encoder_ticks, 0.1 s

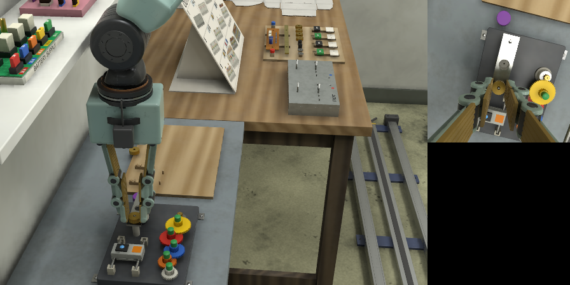R joints -3 36 105 0 38 87, 781 36 82, 2 0 -100, -99 -10 -2, 22. Torso joints 28. Base. Camera 542 870 759, 9 -84 -53, -99 -10 0
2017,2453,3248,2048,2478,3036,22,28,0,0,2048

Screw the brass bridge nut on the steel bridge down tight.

2016,2454,3248,2045,2477,3118,13,28,0,0,2048
